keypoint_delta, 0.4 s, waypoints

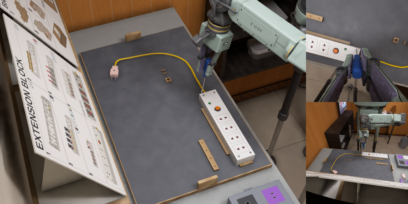R 141 949 940, -16 98 -10, -57 0 82, 14. Base. Camera 1124, -2 76 65, 100 2 0

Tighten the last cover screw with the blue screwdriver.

R497504505507500501507500479 B500500500
